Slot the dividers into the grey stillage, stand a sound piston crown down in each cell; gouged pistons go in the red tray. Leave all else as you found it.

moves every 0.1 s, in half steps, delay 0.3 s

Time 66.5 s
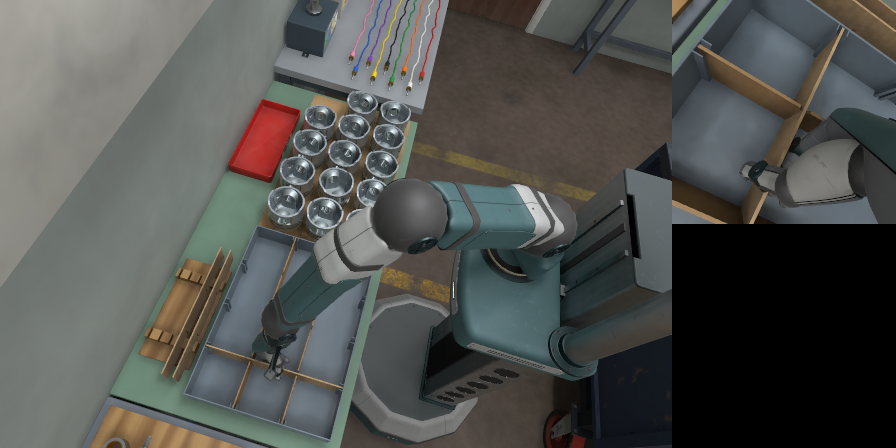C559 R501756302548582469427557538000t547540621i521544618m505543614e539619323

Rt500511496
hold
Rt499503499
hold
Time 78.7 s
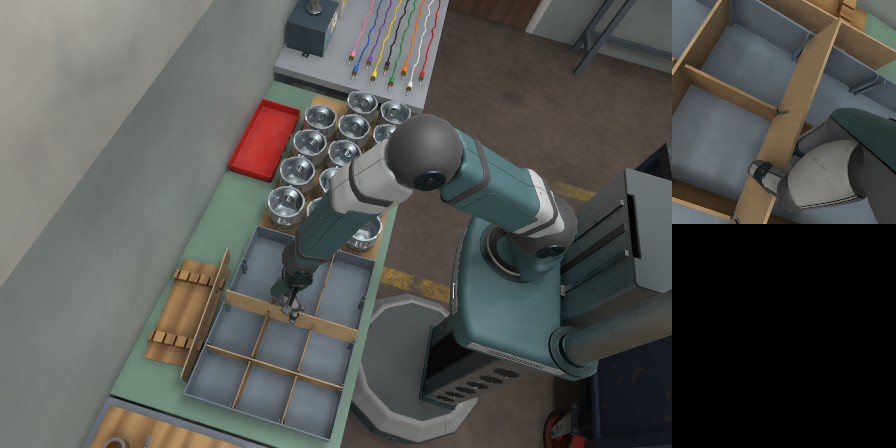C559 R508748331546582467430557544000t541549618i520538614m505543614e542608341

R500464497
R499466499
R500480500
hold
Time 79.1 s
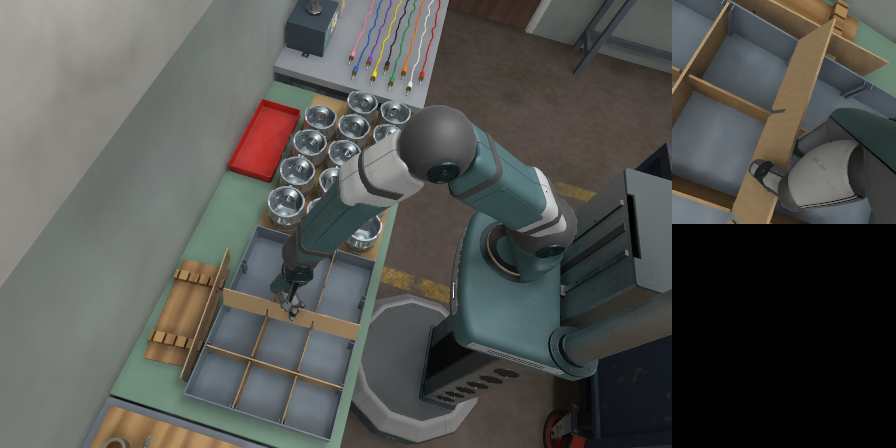C559 R508741331546582466430557544000t540550618i520538614m505543614e546603341

R500500500
hold
hold
R503510503500502500500
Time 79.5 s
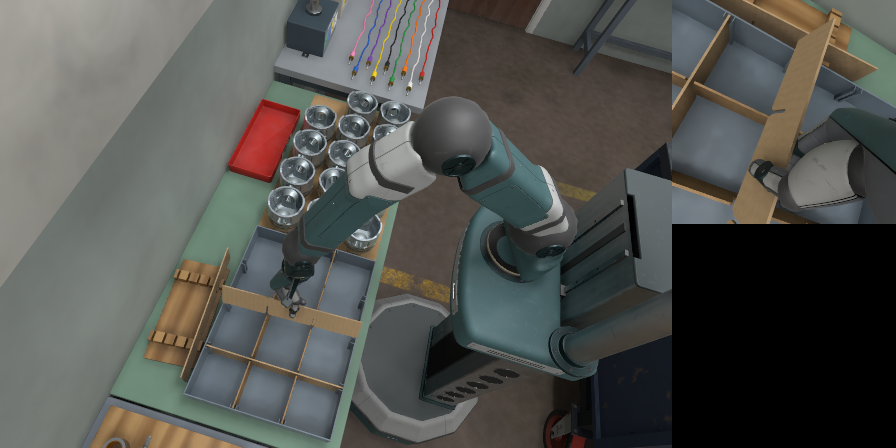C559 R508736330546582467430557544000t540550618i520538614m505543614e549600341

R504520504500504500500
R505524506500504500500
R504524507500504500500
R504522504
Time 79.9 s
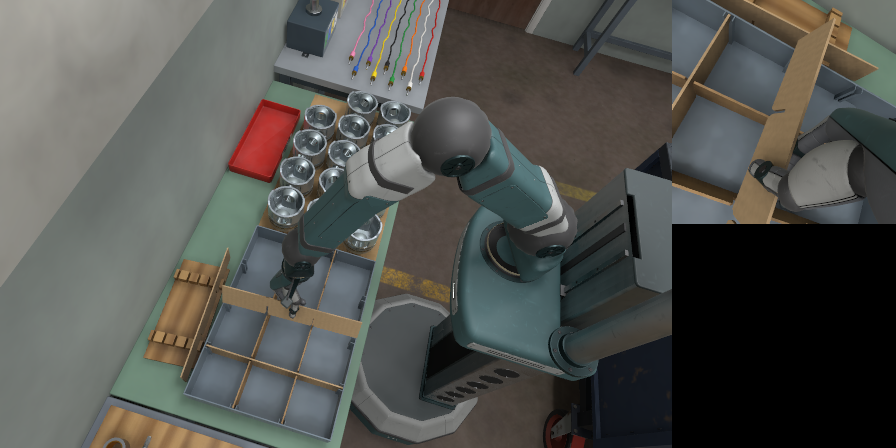C559 R508738331546582466431557545000t540550618i520538614m505543614e548601341

R500518503
R496510501
R493504501
R496504501500500503500
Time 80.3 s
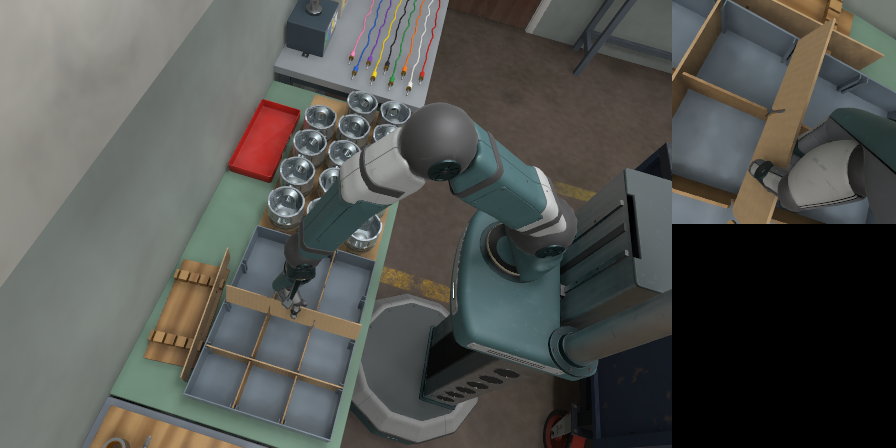C559 R509743332545582465432557546000t540550618i520538614m505543614e545604342

R501506501500500506500
R503508500
R503512500
R501514499
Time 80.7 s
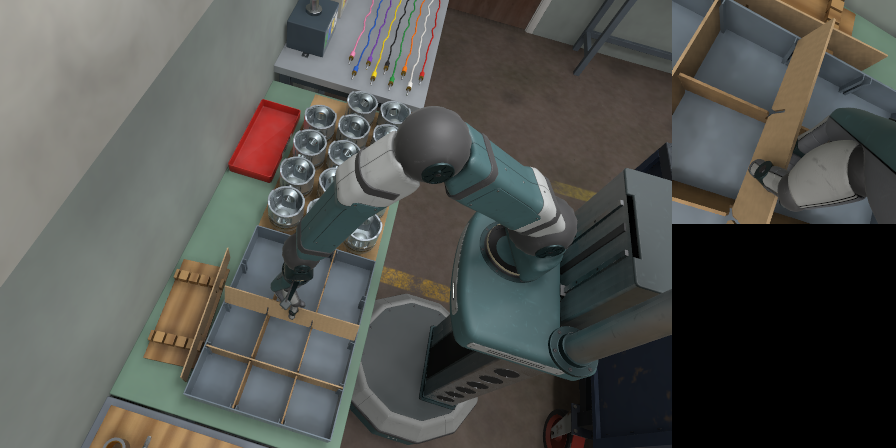C559 R508744332545582465432557546000t540550618i520538614m505543614e545605342

R501512499
hold
R500502500
hold
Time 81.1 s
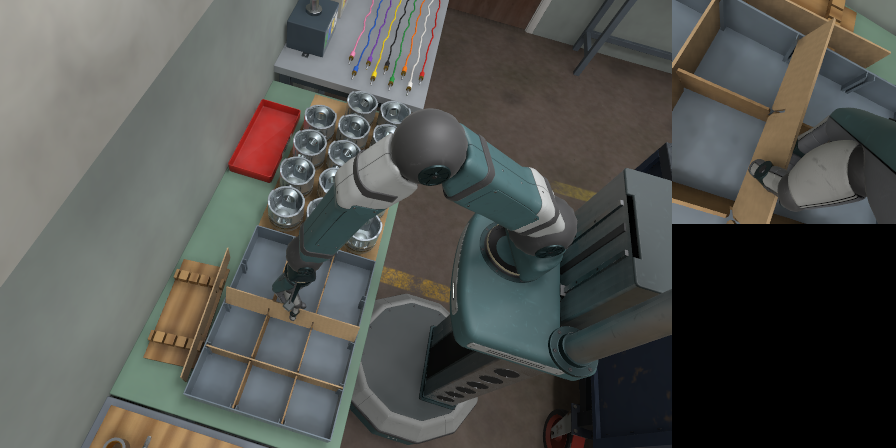C559 R509747332543583465431556546000t540550618i520538614m505543614e544606342

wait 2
R499502496
R498506491
R498508491
R498510489500500500500
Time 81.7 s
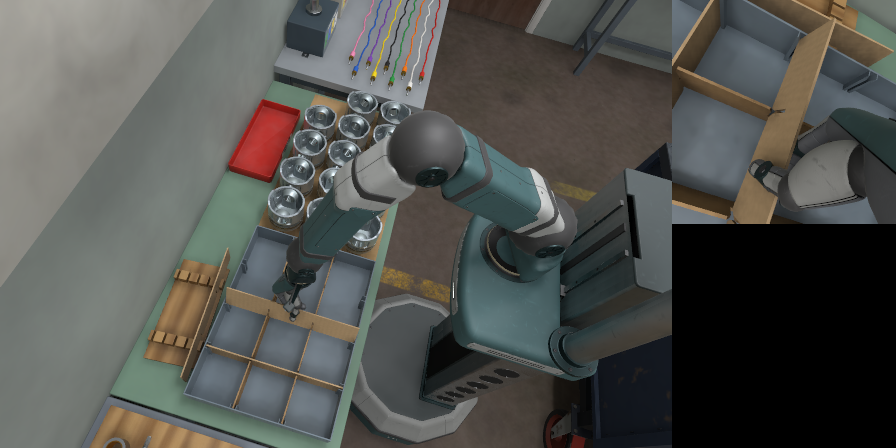C559 R509748332543583465431555546000t540550618i520538614m505543614e543607342

R498514489
R499516490
R501518489t494507498
R501522489
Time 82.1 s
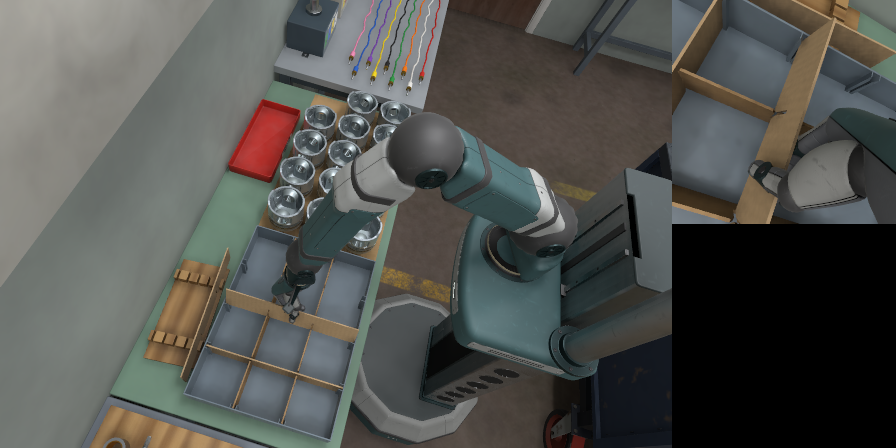C559 R508748331543583465430555546000t540549619i519537613m505543614e543608341

R497500500500500500500
Ri502503503
hold
hold
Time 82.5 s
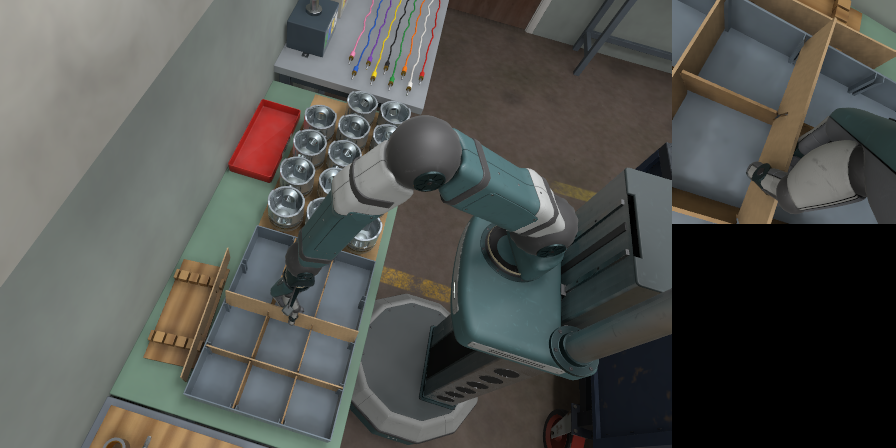C559 R507749330542584465430555546000t541547619i517534610m505543614e542609340

hold
R500500500
R500496500
R500484500
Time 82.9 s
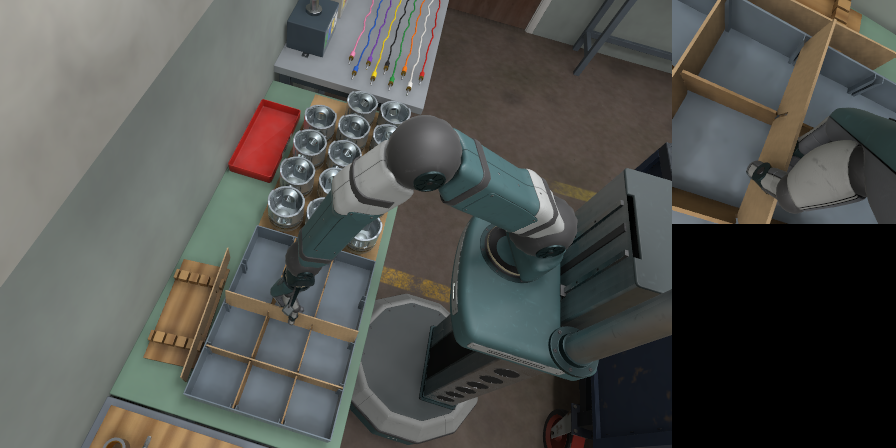C559 R508749330542584465430555545000t541548619i518535612m505543614e542608341

R499470499
R499462499t493506499
R502466496
R505466493t493502501
R502468496t493503500
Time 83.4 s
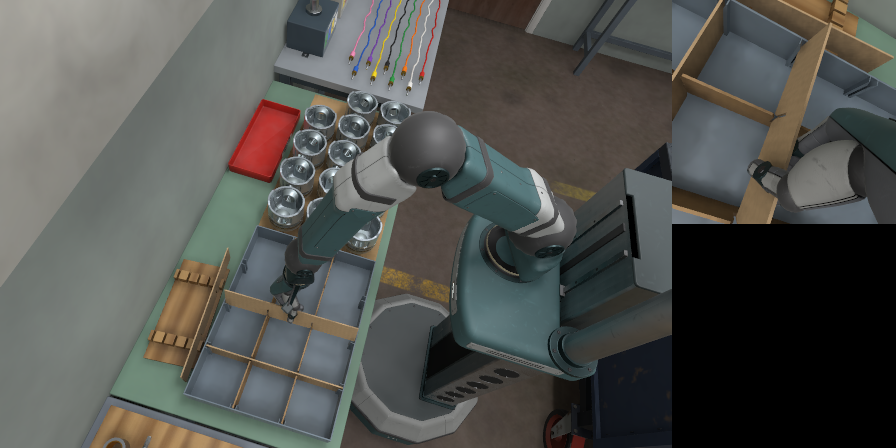C559 R507746331542584465430555546000t541550618i518536612m505543614e544606341

R500482500
hold
hold
R500502500
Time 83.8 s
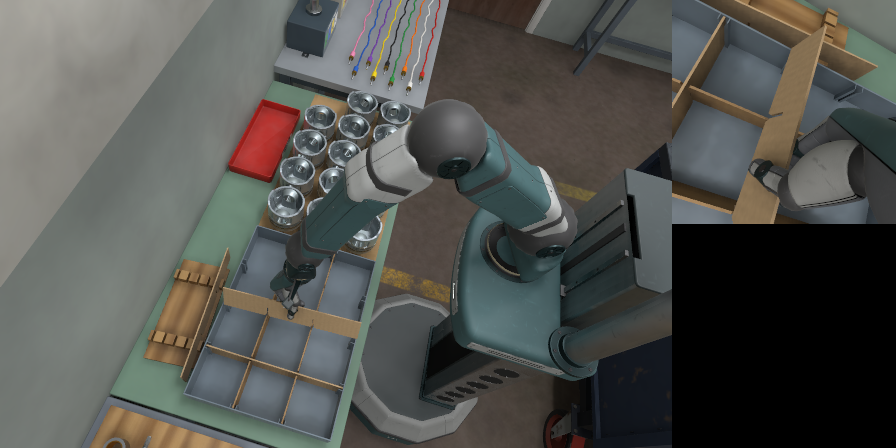C559 R507738330542584465430555546000t541550618i519536613m505543614e548600341

R503510503500502503500
R505518506500502506500
R507524507500502508500
R505524509500504508500
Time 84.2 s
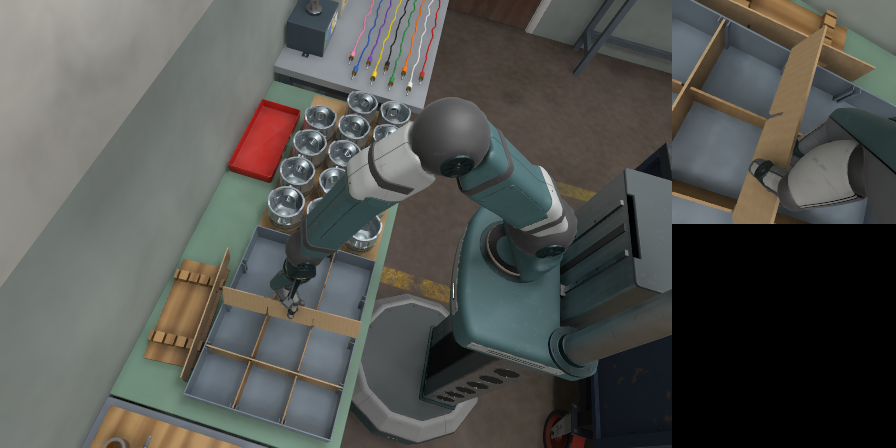C559 R507738330542584465430554546000t541550618i519536613m505543614e549600341

R503520506
R501516501
R497510500
R493504501
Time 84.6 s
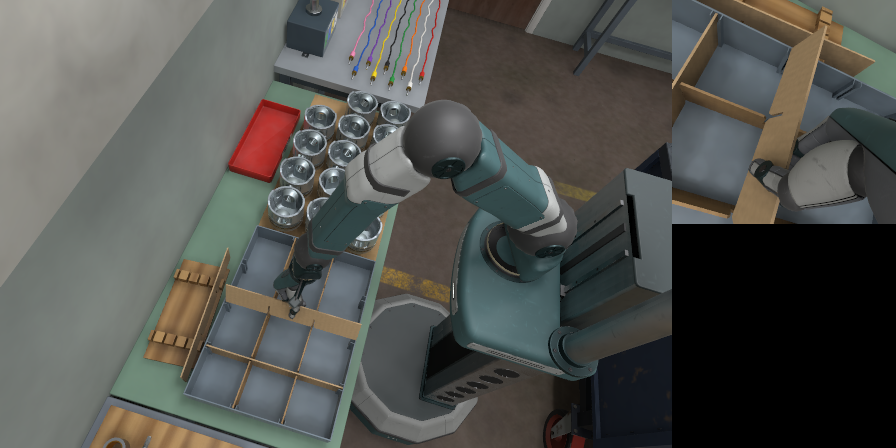C559 R508743332536586463428551547000t541550618i519536613m505543614e547602342

R497504503500500503500
R501506501500500506500
R503510500
R503512500
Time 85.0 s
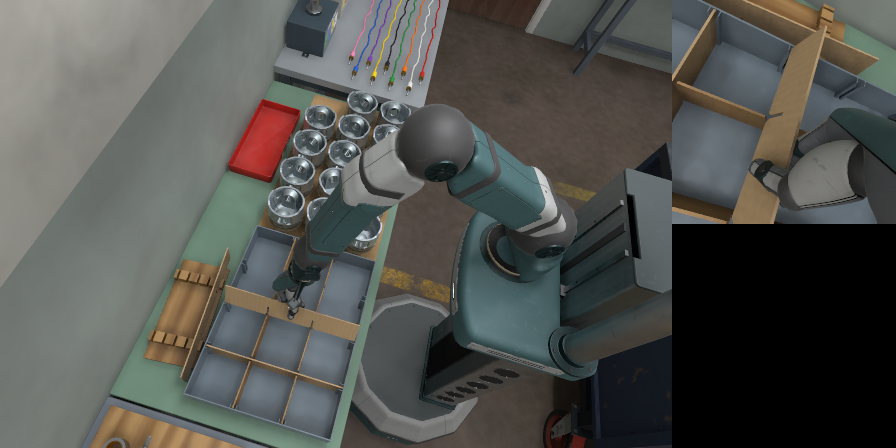C559 R507745332536586463428551547000t541550618i519536613m505543614e545604342

R501512499
R499510499
R500506500
R500502500
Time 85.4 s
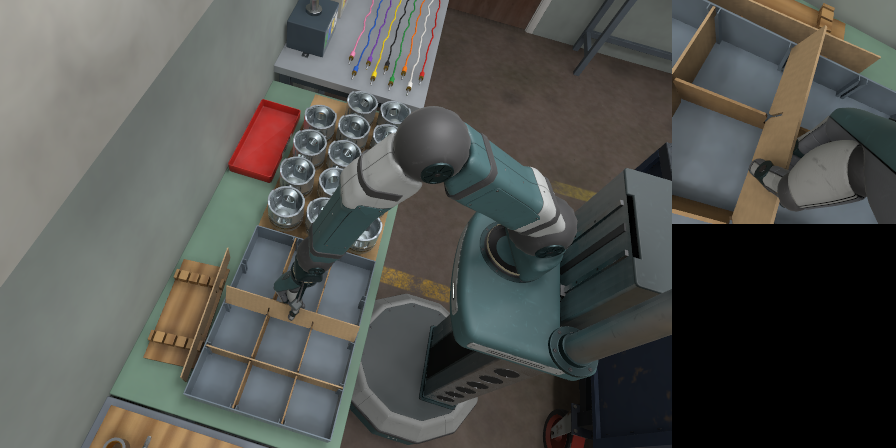C559 R508747332534586463427549547000t541550618i519536613m505543614e544605342

hold
hold
R500502497
R499504493
R498508491
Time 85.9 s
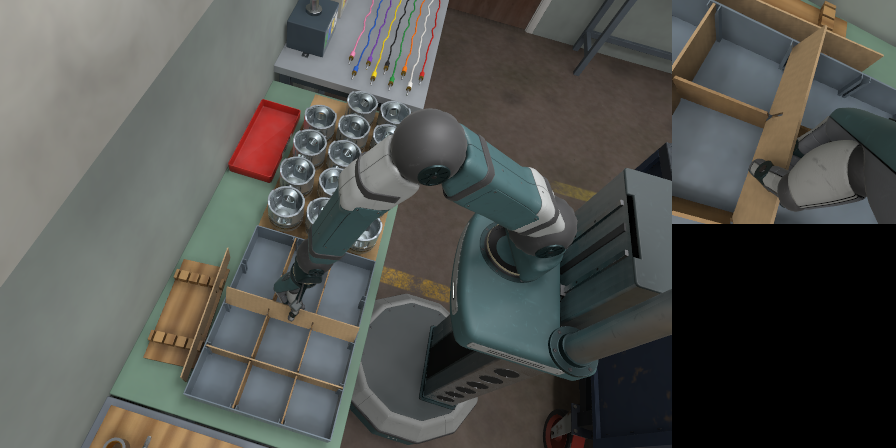C559 R508748332534587463427549547000t541550618i519536613m505543614e544606342

R498510489
R498510489t494505499
R498514489t494506499
R499518487
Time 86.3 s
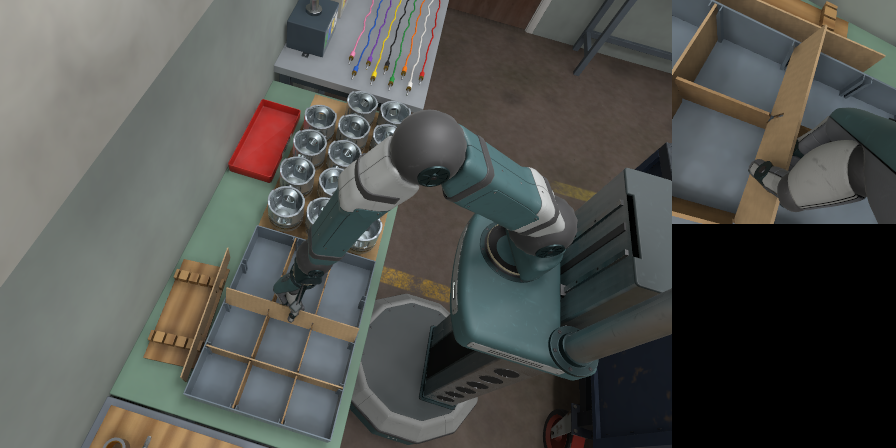C559 R508749331534586463427549547000t540549618i518535612m505543614e543607341

R501520489i501503502
R499500499500500500500t494506499
hold
R499502499
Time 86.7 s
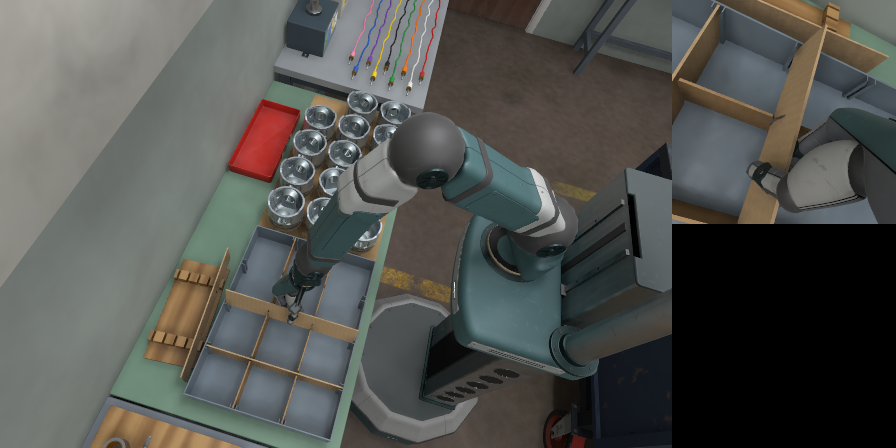C559 R507749330534587463426549547000t541547619i517533610m505543614e543608341

hold
hold
R499502499
R499500499
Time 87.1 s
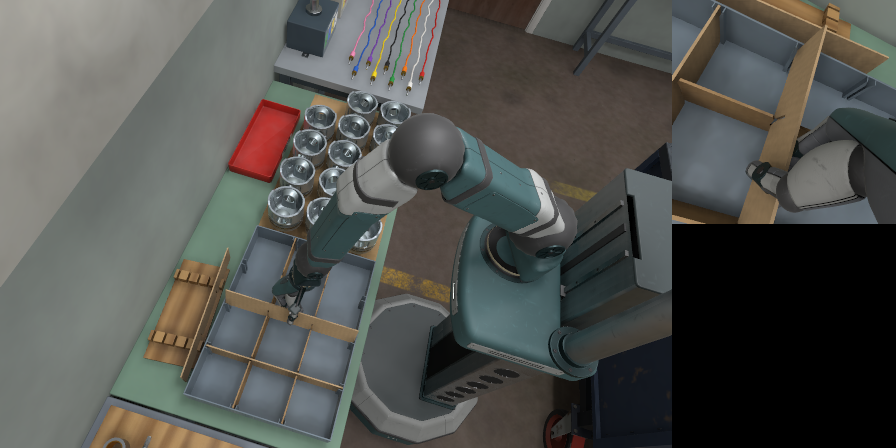C559 R507749330534587463426548547000t542547619i517534610m505543614e543607341

R499488499
R499476499
R497464497i500501500
R500464494i501502502
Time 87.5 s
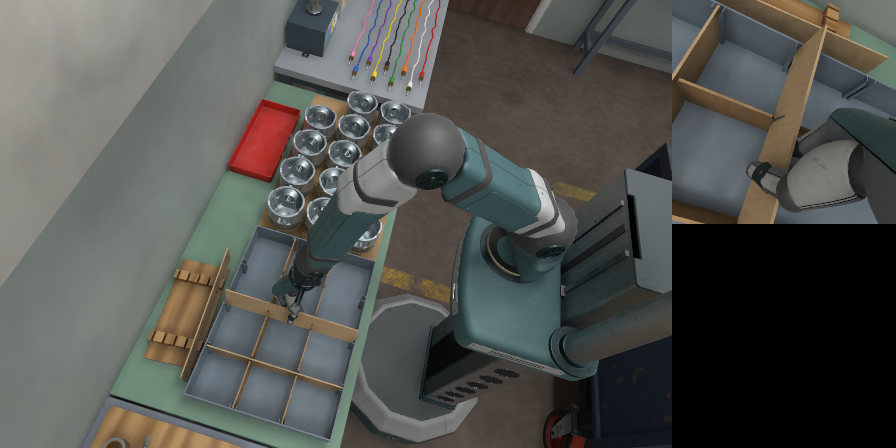C559 R507749331534587463426549547000t541547619i517534611m505543614e543607341

R499466493
R500468494
R501480499
hold
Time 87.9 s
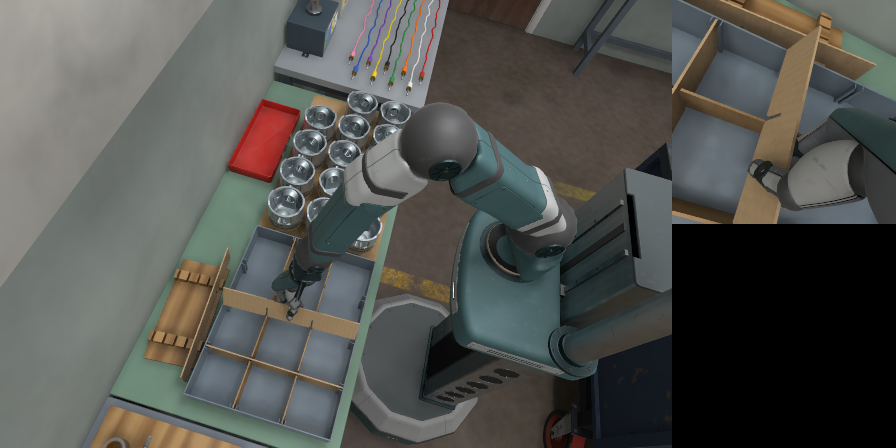C559 R507742331533587463426548547000t541549618i518535611m505543614e548601341

hold
R501510501499502499500
R505518506499504499500
R507522507500504500500
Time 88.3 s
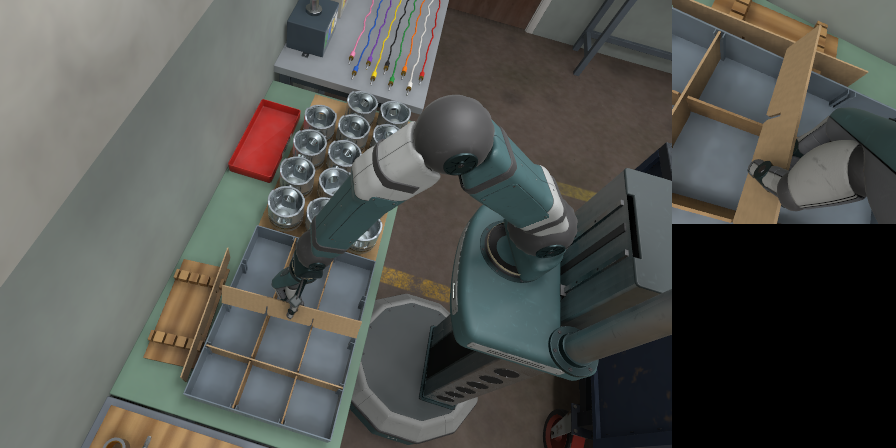C559 R507739330534587463426549547000t541549618i518535612m505543614e549599341

R505522506500504500500
R504520504500504500500
R500516503
R496508501
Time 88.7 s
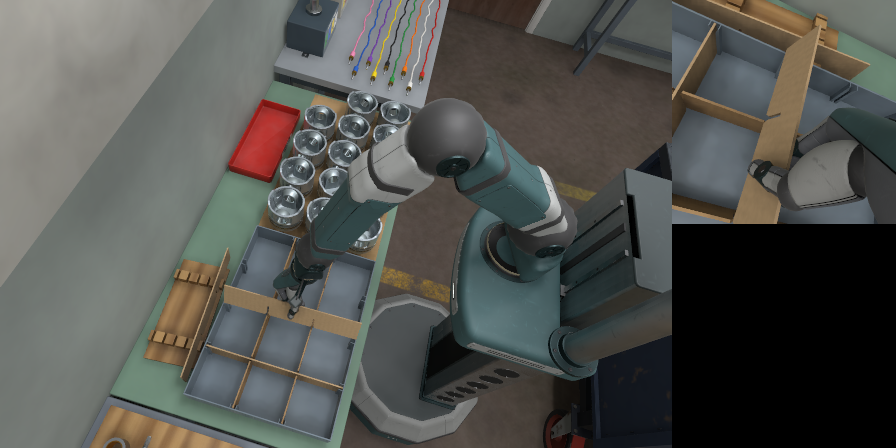C559 R508742331533586462428549549000t541549618i518535612m505543614e547601342

R494504503
R499506501500500503500
R501508501
R503510500500500503500
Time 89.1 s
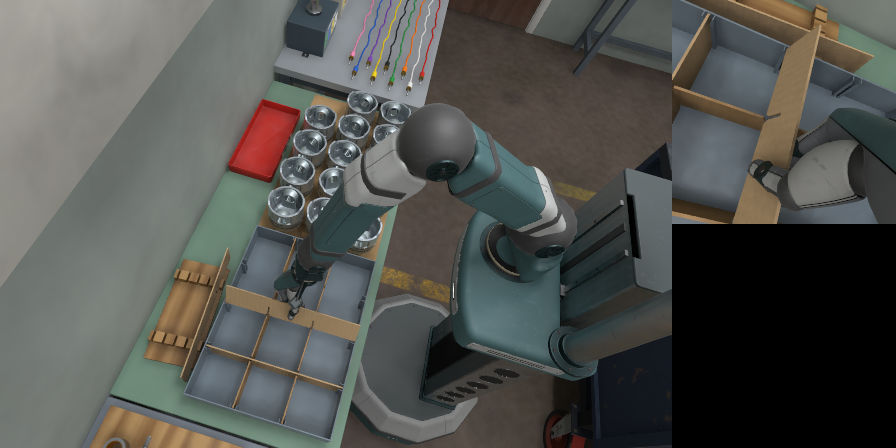C559 R508745332533586462429549550000t541549618i518535612m505543614e545604342

R503510500
R501510499
R499510499
hold
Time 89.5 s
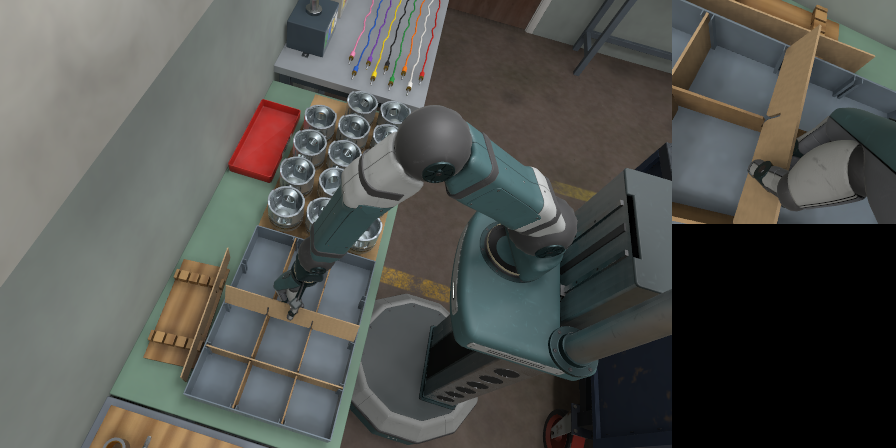C559 R507747332531587461428548550000t541549619i518535612m505543614e545605342

hold
R500502500
hold
R500500497
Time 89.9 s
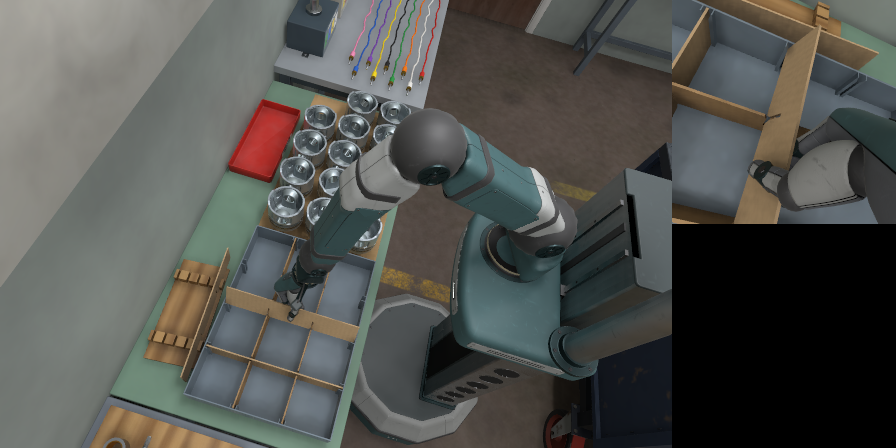C559 R508749332531587461428548550000t541549619i518535611m505543614e544606342

R498500491
R495500486
R495500480
R494500478499500501500
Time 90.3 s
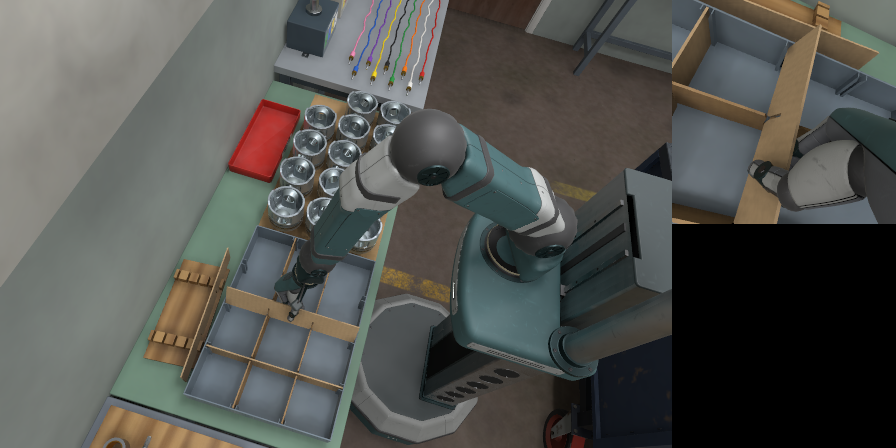C559 R508749332531587461427548550000t541549619i518535611m505543614e544607342

R495502480i501502502
Rt494506499
hold
hold
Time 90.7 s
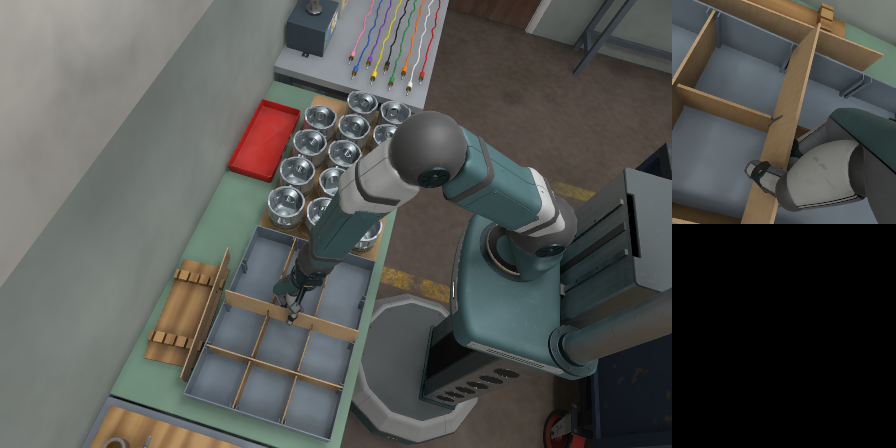C559 R507749330531587461427548549000t543547619i517534610m505543614e543607341

Ri501502502
R498502489
R498504489t495504500
R498506489
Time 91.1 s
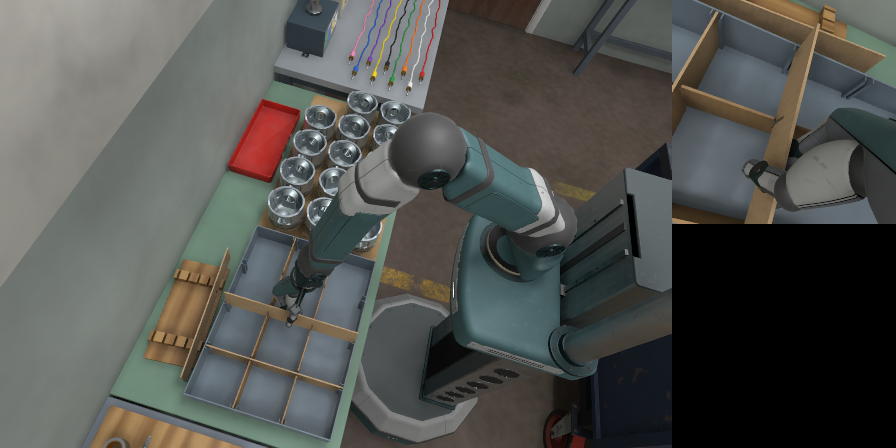C559 R507749329531587461427548549000t545546619i517533610m505543614e543607340

R499506490
R499506490i501502502
R500506492
hold
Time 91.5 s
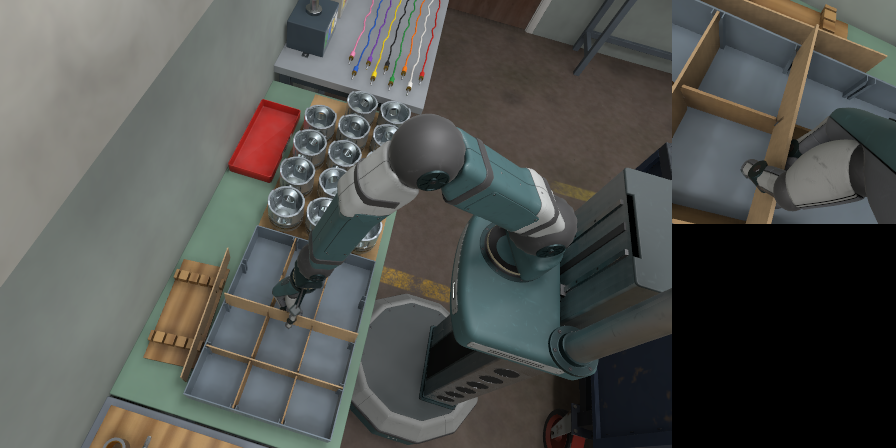C559 R507749329531587461427548549000t546545619i516533610m505543614e543607340

hold
hold
R502504493
R502510493500500503500
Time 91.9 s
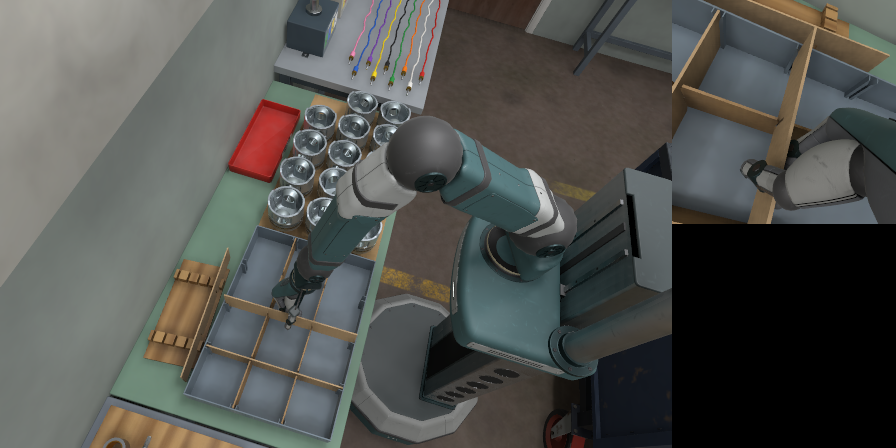C559 R506750329531587461427548549000t546545619i516533610m505543614e543608340

R500512492498500504500
R502514493498502504500
R502514493500502506500
R503514494500500506500
R503514494500500506500
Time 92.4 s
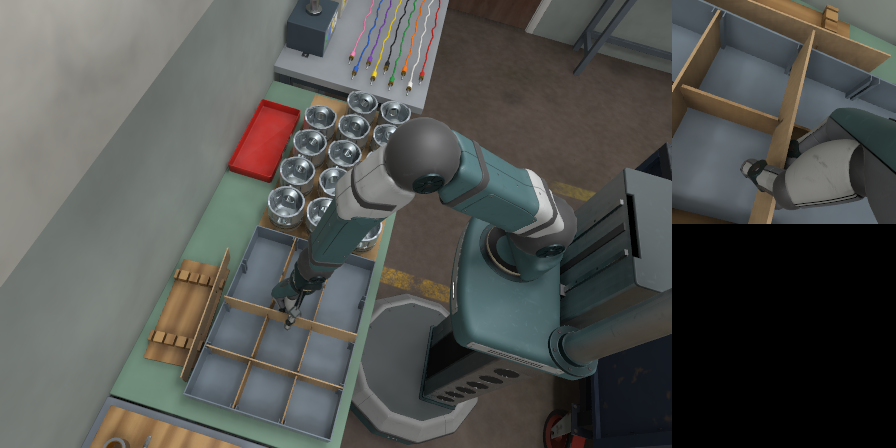C559 R506751329529587461426547549000t546545619i516532609m505543614e542609340

R503516494500500506500
R503516494500500506500
R500514494500502506500
R502514493500502506500
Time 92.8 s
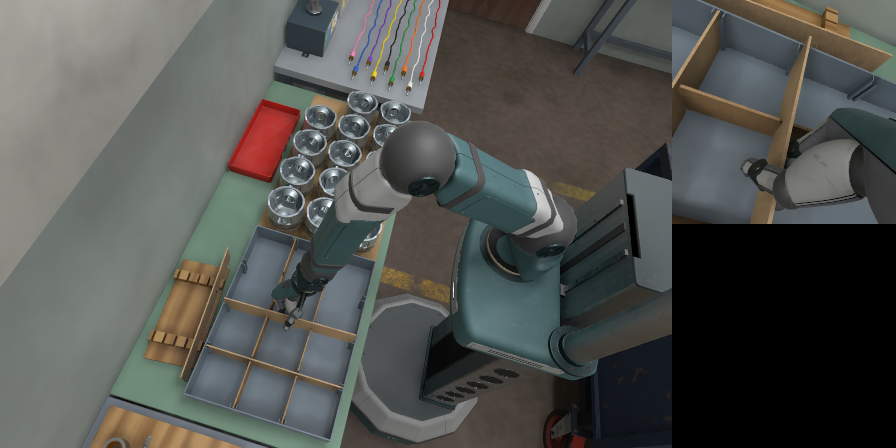C559 R506753329526588461425544549000t547546619i516532609m505543614e541611340

R503516494500500506500
R502516496500500506500
R502516496500502506500
R502514496500502506500
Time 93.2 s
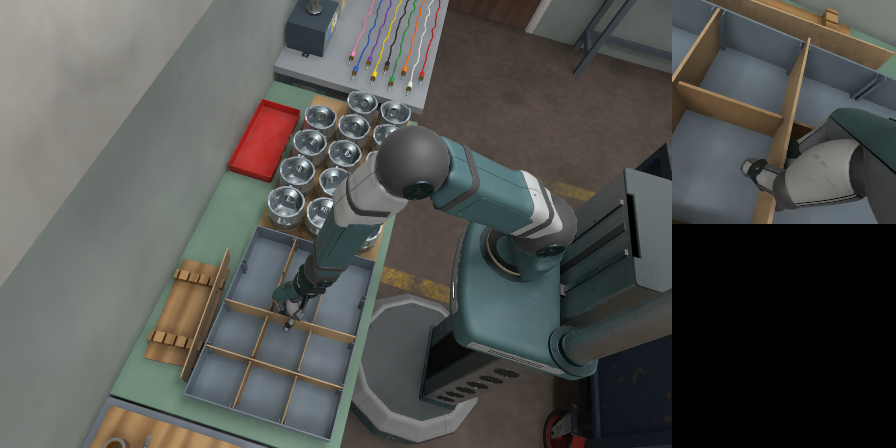C559 R505756328523589461423541549000t547546618i515531608m505543614e540613339

R500512494500500506500
R500512494500500506500
R502510496
hold
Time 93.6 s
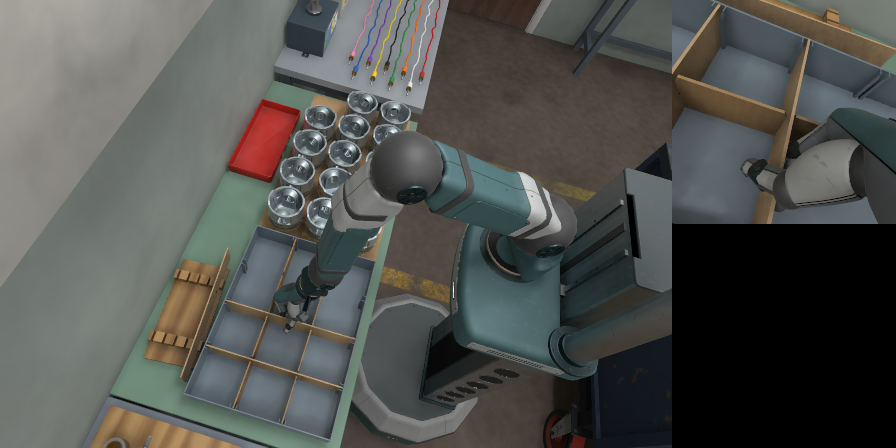C559 R505759328519590460421538548000t546546619i515531608m505543614e538615339

R499504496
hold
R499502496t501495502i501500500
Rt503492502i501500500
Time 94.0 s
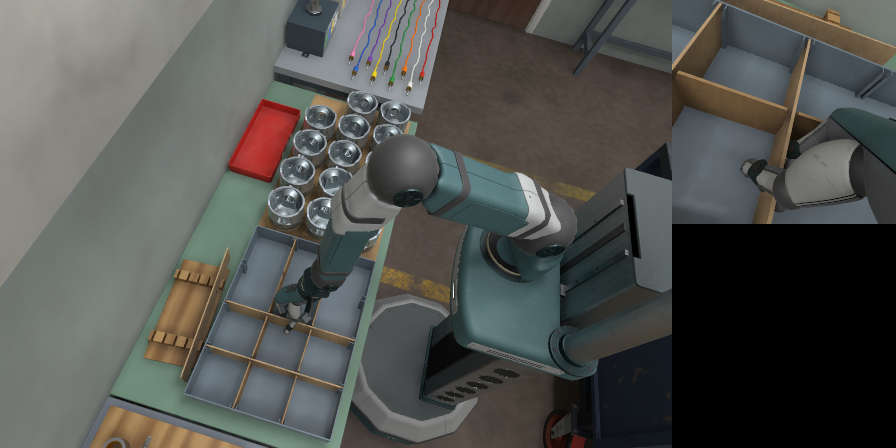C559 R506760328518590460420537548000t546546619i515531608m505543614e537617339

Rt503492502i500501500
Rt504492501i500501501
Rt505494500
Rt505499499i500500501
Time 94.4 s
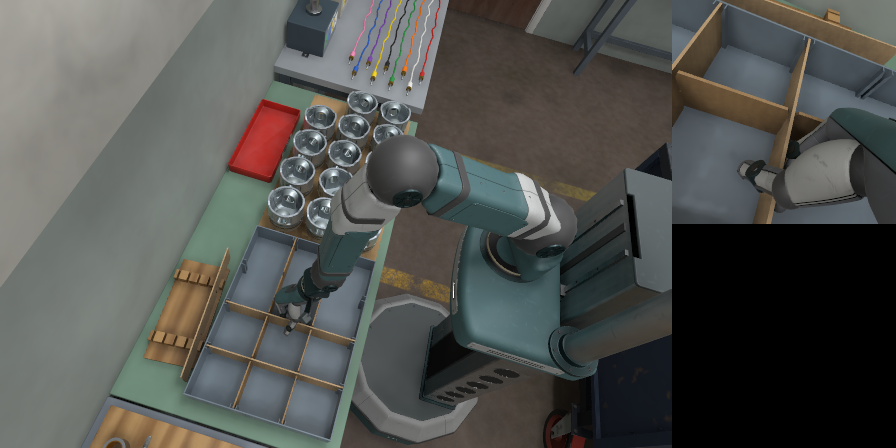C559 R505761328517590460420537548000t549542620i515530607m505543614e537617339

Rt504503498
Rt504504497
Rt504503497
Rt505502498
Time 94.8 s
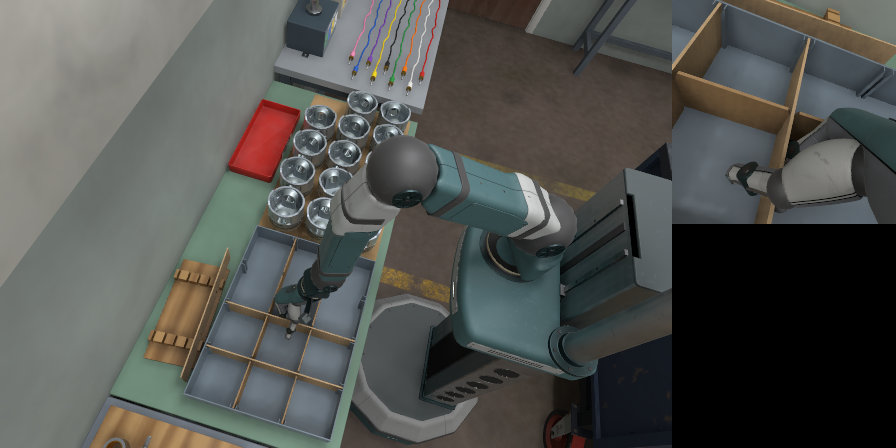C559 R505761328517590460421537548000t554534620i514530607m505543614e537617339

Rt504501498
Rt504501498
Rt504501498
Ri500501500
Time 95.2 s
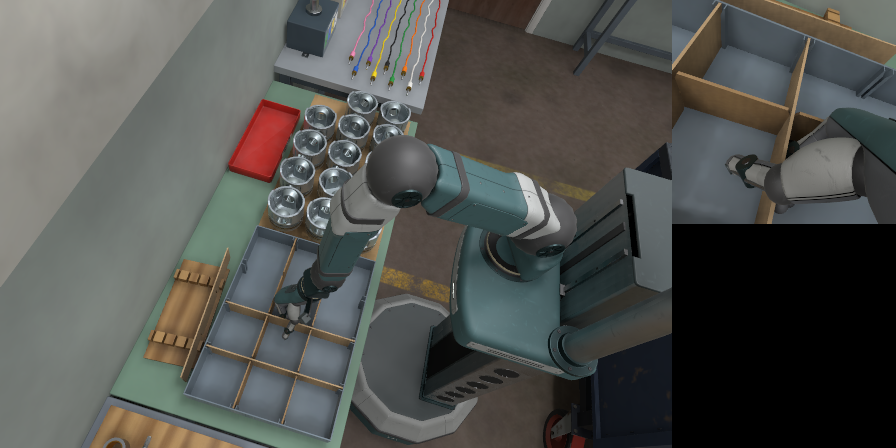C559 R505761328517590460421537549000t559539617i514530607m505543614e537617339

R503500503t502500499
R505498506501500501500
R504466507i500500501
R500420506
R487408506504488499500
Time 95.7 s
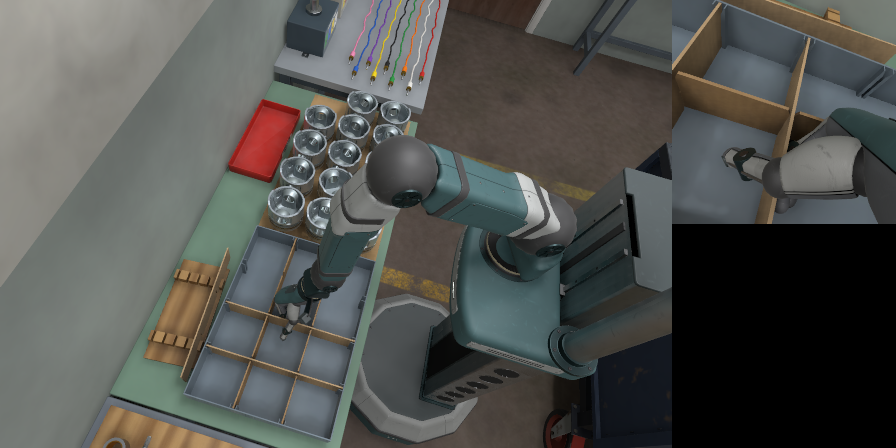C559 R506761328517590460421537549000t565540615i514530607m505543614e537617339

R467426506511470498500t497499502
R447456505517454498500t495499503
R442482504520446498500t495499503
R439496504520442498500t496499502
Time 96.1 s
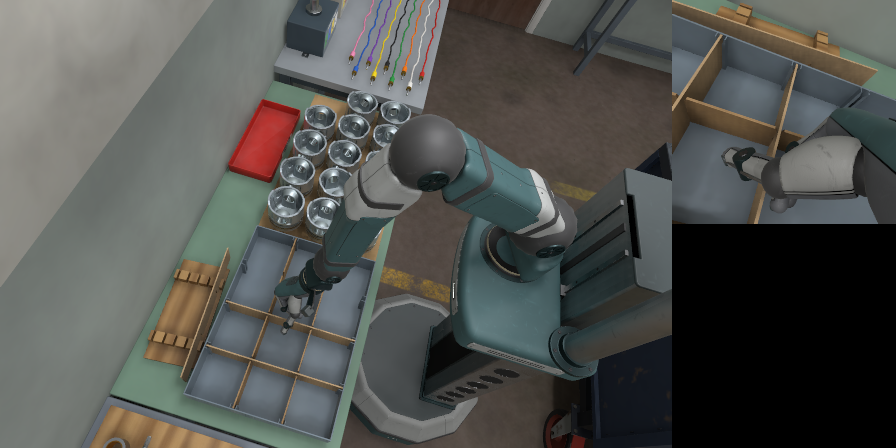C559 R505747329518591462419535546000t565540614i515530607m505543614e544605340

R440500503520442498500
R443502503519442497500
R443500503519440497500
R443500503517440498500
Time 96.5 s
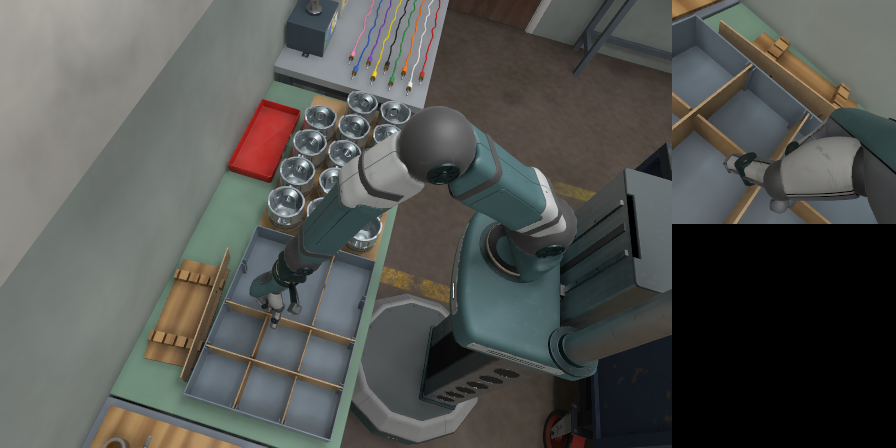C559 R493742331530594485407532517000t559538618i515530607m505543614e545605341

R443500503517442498500
R445500505517442498500
R446502506516440499500
R447502505516440499500
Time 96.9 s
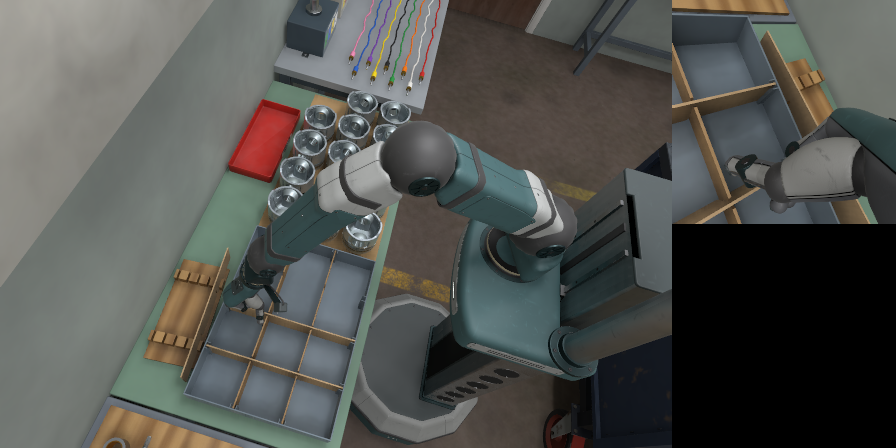C559 R481742333533594513409535479000t558538618i515530607m505543614e541611340

R447500505516440499500
R444504507516442499500
R440510509514444498500
R446518509510458499500
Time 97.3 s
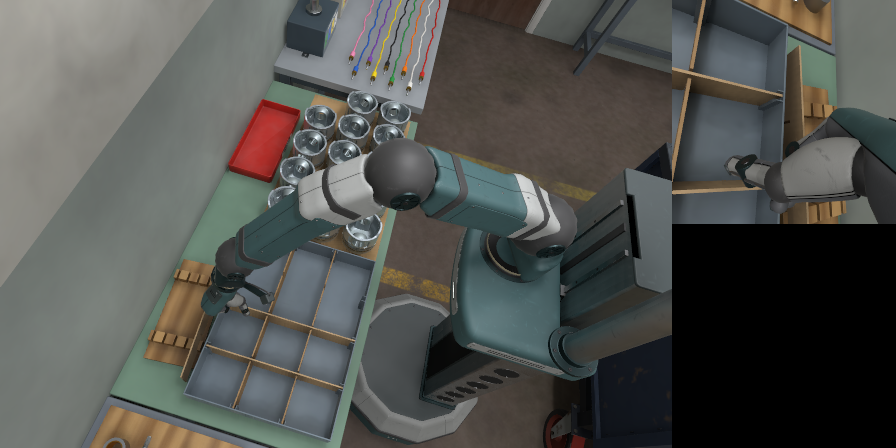C559 R468742335523590538427541446000t558538618i515530607m505543614e536619339

R456524508506480500500
R473518506
R489508502
hold
